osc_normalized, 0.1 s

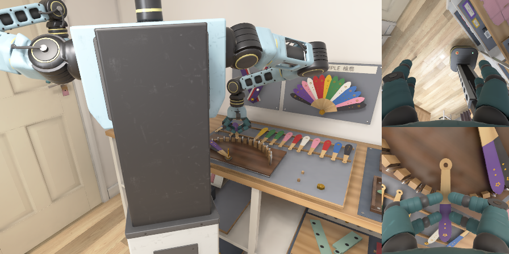R 375 -335 854, 1 -1 -100, 25 97 -1, 6, tips 19 -11 109, 19 11 109, -19 13 109, -19 -14 109. L 362 306 1165, 0 0 -100, 0 -100 0, 112, tips 19 66 131, 19 -66 131, -19 -66 131, -19 66 131. Base. Camera -574 8 1322, 91 -13 -40, -16 -99 -5

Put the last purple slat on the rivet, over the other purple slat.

[-0.075, 0.091, 0.006, 0.002, 0.000, 0.096, 1.00, 0.000, 0.000, 0.000, 0.000, 0.000, 0.000, 0.000, 0.000, 0.000, 0.000, 0.000, 0.000, 0.000, 0.000, 0.000, 0.000, 0.000, 0.000, -1.00, 0.000, 0.000, 0.000, 0.000, 0.000, 0.000, 0.000, 0.000, 0.000, 0.000, 0.000, 0.000, 0.000, 0.000, 0.000]
